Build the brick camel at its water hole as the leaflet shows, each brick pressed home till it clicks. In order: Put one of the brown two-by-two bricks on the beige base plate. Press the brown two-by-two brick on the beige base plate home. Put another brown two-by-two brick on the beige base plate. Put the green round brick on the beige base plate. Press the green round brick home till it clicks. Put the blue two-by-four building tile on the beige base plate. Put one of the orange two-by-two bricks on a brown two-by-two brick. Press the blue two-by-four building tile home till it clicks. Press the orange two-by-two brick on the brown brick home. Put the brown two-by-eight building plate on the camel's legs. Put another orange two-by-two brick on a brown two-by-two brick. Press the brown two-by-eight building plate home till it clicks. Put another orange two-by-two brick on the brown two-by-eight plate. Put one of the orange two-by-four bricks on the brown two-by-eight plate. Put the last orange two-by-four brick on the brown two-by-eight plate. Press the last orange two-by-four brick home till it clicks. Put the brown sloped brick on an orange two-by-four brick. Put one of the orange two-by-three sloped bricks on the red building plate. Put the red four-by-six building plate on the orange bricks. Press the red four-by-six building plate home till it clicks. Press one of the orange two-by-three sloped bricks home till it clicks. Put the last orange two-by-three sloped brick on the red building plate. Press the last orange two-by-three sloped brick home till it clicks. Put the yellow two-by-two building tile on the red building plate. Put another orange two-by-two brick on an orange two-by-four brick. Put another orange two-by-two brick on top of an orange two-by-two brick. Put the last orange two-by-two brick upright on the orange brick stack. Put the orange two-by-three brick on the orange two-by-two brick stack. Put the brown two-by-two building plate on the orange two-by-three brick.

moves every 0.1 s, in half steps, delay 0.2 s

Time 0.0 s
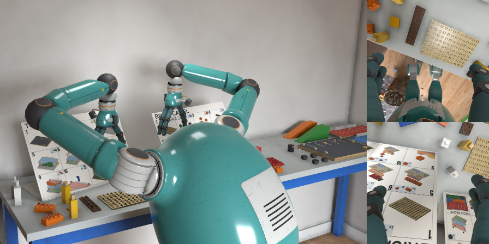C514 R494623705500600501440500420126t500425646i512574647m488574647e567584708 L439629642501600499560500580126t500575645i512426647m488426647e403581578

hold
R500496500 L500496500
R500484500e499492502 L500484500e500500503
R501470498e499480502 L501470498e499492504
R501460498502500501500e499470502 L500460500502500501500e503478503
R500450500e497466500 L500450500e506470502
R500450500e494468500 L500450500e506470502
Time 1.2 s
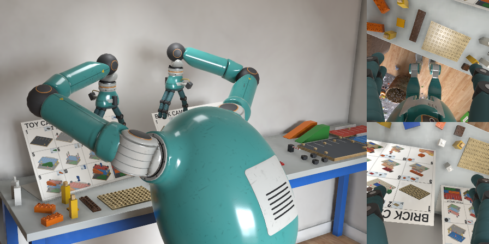C514 R495604704499600501440500420126t500425646i512574647m488574647e566570708 L439610642500600500560500580126t500575645i512426647m488426647e405569578

R500458500e503462497 L500458500e511460496
R500458500e500462497 L500458500e512458495
R500462500e500464497 L501462498e512460495
R500466500e501466496 L500464500e514462493
R500468500e500468497 L500468500e514464493
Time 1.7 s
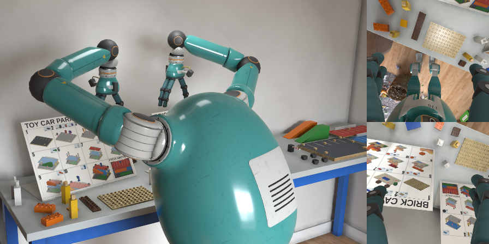C514 R495591704498600502440500420126t500425646i512574647m488574647e566560707 L440597641499600501560500580126t500575645i512426647m488426647e408558576

R500470500e497470497 L500470500e517464493
R499478502498500499500e498474496 L499478502498500499500e518466492
R497492503e494490500 Le515484495
R497504503498500499500e493504502 L497506503498500499500
R499506502e495510503
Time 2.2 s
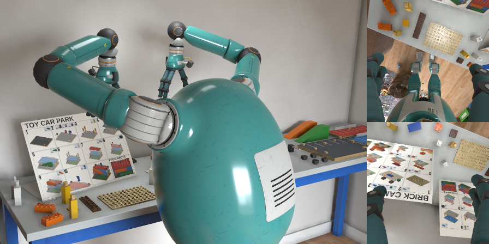C514 R495586704499600501440500420126t500425646i512574647m488574647e565553707 L440592642500600500560500580126t500575645i512426647m488426647e412550574

Re496504502 L500504500
L501492498
hold
B500499498
B500494488
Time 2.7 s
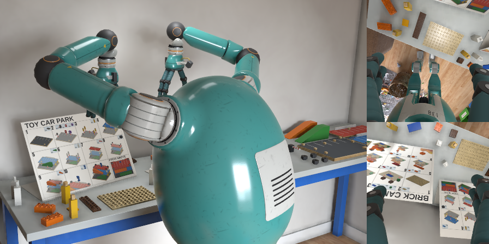C514 R495586705499600500440500420126t500425646i512574647m488574647e565554707 L439593642500600500560500580126t500575645i512426647m488426647e412551575

B500487473
R505500504500500500500 B500479459
B499473448
B499470440
B499469437
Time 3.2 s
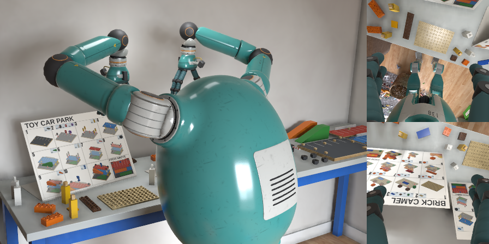C514 R515587714500600501431500428126t500425646i512574647m488574647e585554708 L453593658501600500569500572126t500575645i512426647m488426647e418551594

B499470439
B499473445
B500478454
B500484467
B500491482
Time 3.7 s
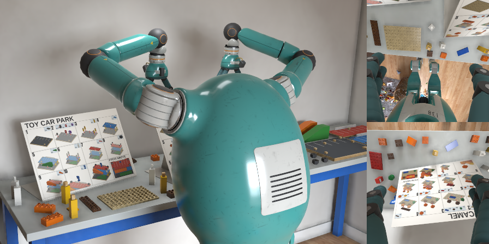C514 R557587725499600501417500444126t500425646i512574647m488574647e623554703 L484593684500600499583500555126t500575645i512426647m488426647e435551629

hold
hold
hold
hold
hold
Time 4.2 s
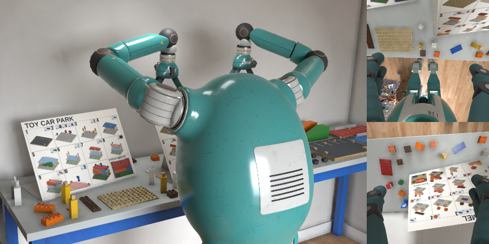C514 R562586725500600501415500447126t500425646i512574647m488574647e629554702 L488593686500600499585500553126t500575645i512426647m488426647e438551633

R506514500500506500500t500504500i500496500m500496500 L503516497t500496500i500504500m500504500e495496496
R510532501500512500500t500512500i500488500m500488500 L502534491t500488500i500512500m500512500e492494491
R517554502500522500500 L504558483t500488500i500512500m500512500e487510491
R524572502500532500500t500510499i500490499m500490499 L508576478500498500500t500490500i500511500m500511500e482530493
R527590502498542499500t500507499i500490499m500489499 L508594475t500493500i500511500m500511500
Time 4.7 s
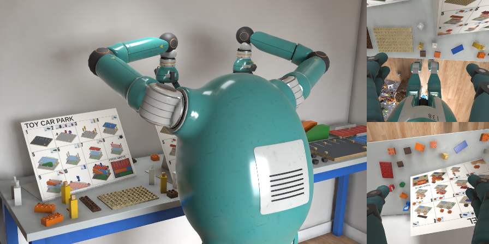C514 R564593725500600501411500455111t500435646i512563647m488563647e632555700 L489600684500600500585500553112t500565646i512436647m488436647e437551632

R527590505500550500500t500506500i500489500m500489500 L508594475t500494500i500511500m500511500
R530592505500556500500t500506500i500488500m500488500 L508598472500498500500t500495500i500511500m500511500
R530592502502558501500t500506500i500487500m500487500 L509598471t500494500i500511500m500511500
R531594503502560501500t500507500i500488500m500488500 L511598469502498501500t500493500i500511500m500511500
R533594505500562500500t500508500i500490500m500490500 L511598469t500492500i500511500m500511500
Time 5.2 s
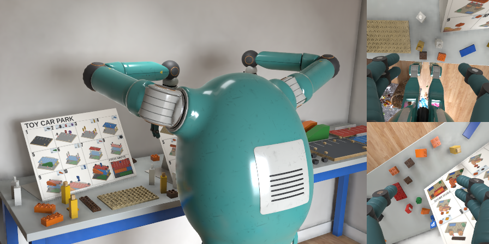C514 R572618726500600500400500502085t500445645i512547647m488547647e640557695 L491626677500600499584500555087t500556646i512452647m488452647e432565631

R534592503500562500500t500509500i500495500m500495500 L510596467500498500500t500491500i500505500m500505500
R536590504500560500500t500509500i500496500m500496500 L513594464t500491500i500505500m500505500
R541588504500556500500t500509500m500498500 L515582458500498500500t500491500
R546584505500552500500t500499500i500497500m500497500 L515568455t500503500i500501500m500501500
R547574506502546501500t500507499i500491499m500492499 L511552469t500496499i500506499m500506499
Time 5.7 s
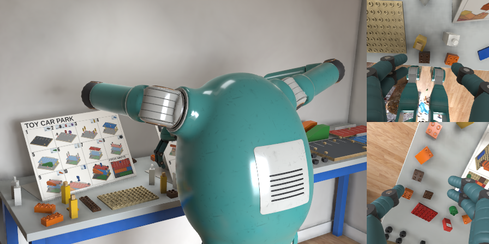C514 R583647728500600500420500560062t500458646i512538647m488537647e643562692 L495654665500600499583501556063t500542646i512462647m488462647e431580630

R543562505502538501500t500502500i500499500m500499500 L503540487i500501500m500501500
R527548505500526500500t500510499i500495499m500495499 L498522499500498500500t500496500
R510538501500516500500t500501500i500504500m500504500 L499506502t500498500i500499500m500499500
R500520500500508500500 Lt500498500i500499500m500499500
R500506500i500504501m500504501 Li500499500m500499500
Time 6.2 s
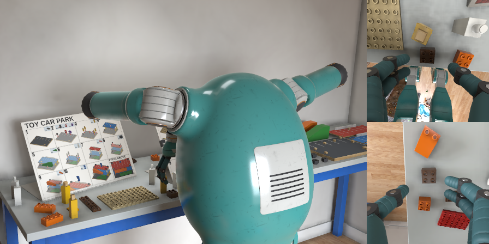C514 R591660729500600500439500579052t500464645i512533646m488533646e645565692 L496661662500600500582501557059t500540646i512464647m488464647e432585629

hold
hold
R497512500t500504500i500496500m500496500
R496526502i500495500m500495500 L500500500
R497538500501498498500t500505501i500495500m500495500e490518512
R499540502t500505500i500495500m500495500 Le499494502
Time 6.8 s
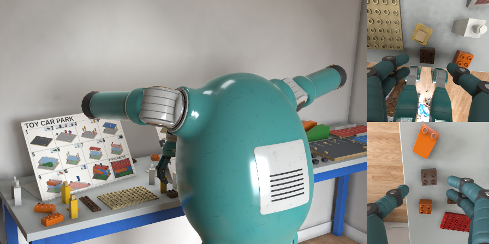C514 R591663729500600500439500579055t500463645i512535647m488535647e644568693 L496661662500600500582501557058t500538645i512464647m488464647e432585629

R499534502t500505500i500495500m500495500
R500524500t500505500i500495500m500495500
R501514498t500505500i500495500m500495500
Rt500505500i500495500m500495500
R500500500t500505500i500495500m500495500
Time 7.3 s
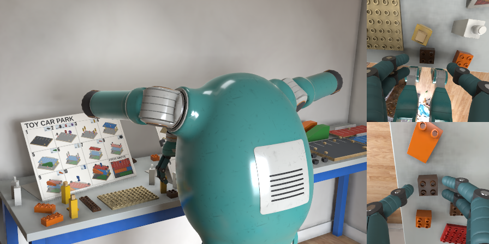C514 R590672729500600500439500579040t500471645i512528647m488528647e642572695 L496661662500600500582501557058t500538645i512464647m488464647e432585630

Rt500505500i500495500m500495500
Rt500505500i500495500m500495500
Rt500502500i500494500m500494500
Rt500502499i500498499m500498499
Rt500506498i500496498m500496498
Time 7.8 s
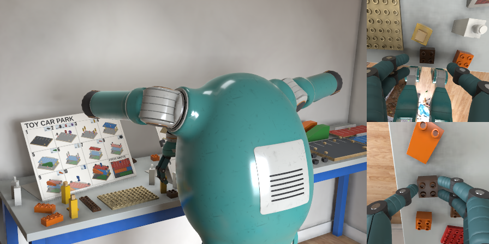C514 R590672729500600500439500579028t500476646i512522647m488522647e642572695 L496661662500600500582501557058t500538645i512464647m488464647e432585630

hold
Rt500507498i500496499m500496499
R499496502 L500496500
R499482502 L498484499
R498462499 L494466498
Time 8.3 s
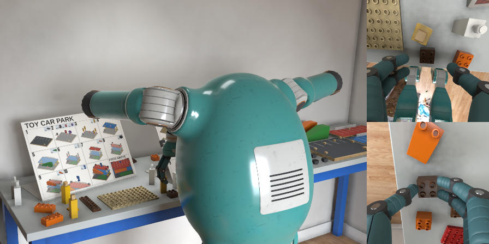C514 R590672729500600500439500579028t500477645i512522647m488522646e642572695 L496661662500600500582501557058t500538645i512464647m488464647e432585630

R487436494 L477446490
R472420486 L458432482
R447422476 L434438472
R425438464 L418454464
R411456460499502502500 L409470461
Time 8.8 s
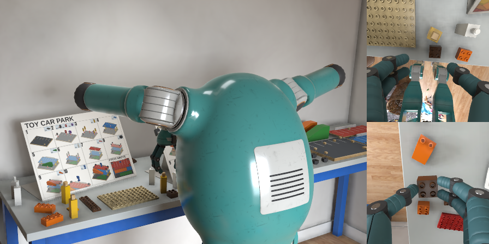C514 R584655726500600501439499579027t500477645i512522647m488522647e643565693 L487646659500600500582500557058t500538645i512464647m488463647e423575622

R405472457 L405480460500500500500
R403484456 L403488459e453472399
R402492455e431542549 L402496458e463472399
R399498455498502499500e418542549 L401500459
R399498455 L401500459
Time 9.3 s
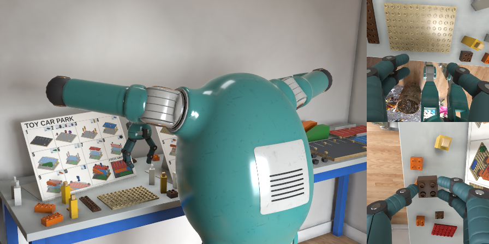C514 R558647714500600500439499579027t500477645i512522647m488522647e631573703 L461641647500600500582500557058t500538645i512463647m488463647e410567595

R399498455 L401498459
R400502453 L403502459
R402500455502500501500 L403500459
R402500455502502501500 L403500459
R400500453 L408500460
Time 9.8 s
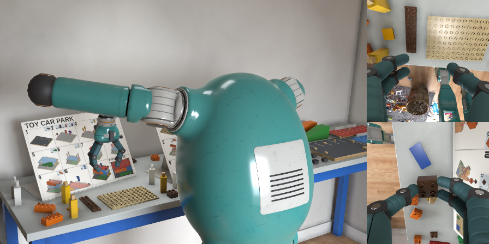C514 R530647701500600500440500580027t500477645i512522647m488522647e604585713 L434641636500600500582500557058t500538645i512463647m488463647e407562569

R399500455e390516502 L415500464
R399500455 L434500472
R402500455 L456500481
R402500455499502502500 L478500492
R400502453 L494500498500500500500
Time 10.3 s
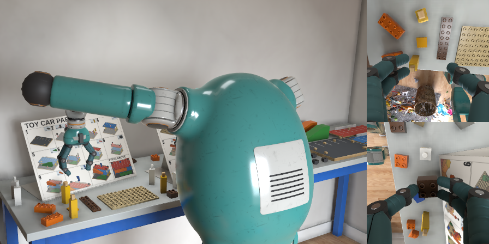C514 R499647687500600500441500581027t500477645i512522647m488522647e573590712 L413641627500600500582500557058t500538645i512463647m488463647e409559557

R399504455
R400510456502500501500
R403520456e407502449
R408530457e414504444
R419548462502502501500
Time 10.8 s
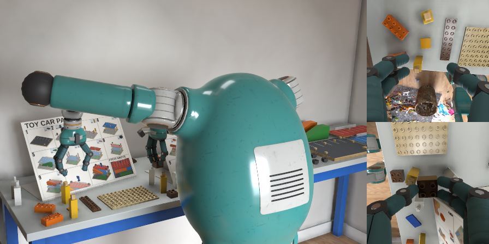C514 R475650676500600500442500581027t500477645i512522647m488522647e545591701 L413641627500600500582500557058t500538645i512463647m488463647e409559556

R435562471
R462558483
R487544494
R497524500499500502500
R499508502
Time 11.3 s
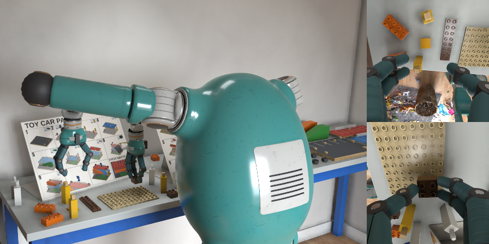C514 R460663669500600500442500582027t500477645i512522647m488522647e532597688 L413641627500600500582500557058t500538645i512463647m488463647e409559556

hold
hold
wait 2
R498506499t500511497i500491498m500491498
R498514499t500519493i500486495m500486495
R497518500t500523491i500482494m500482494
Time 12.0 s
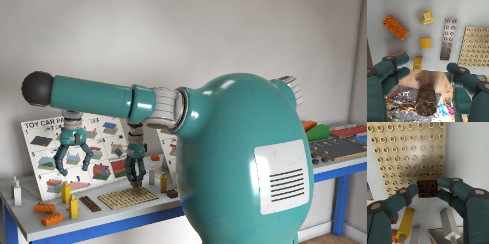C514 R460665669500600500442500582027t500477645i512522647m488522647e532598688 L413641627500600500582500557058t500538645i512463647m488463647e409559556

R497516500
R498514499500502500500t500522490
R498512499t500512495i500490497
R498514499t500514493i500488496m500489496
R498516499
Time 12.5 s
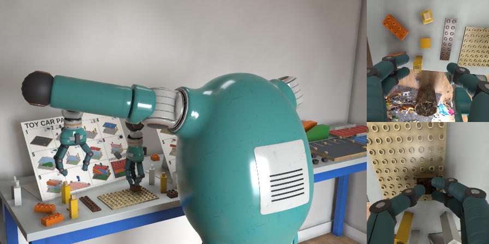C514 R460667669500600500443500582009t500487642i512513644m488513644e532599687 L413641627500600500582500557058t500538645i512463647m488463647e409559556

R498518499i500489496
Rt500515493
R501518498
hold
R503518497
R501520496
R501522496
R501526496
R503530497
R503534497501500498500
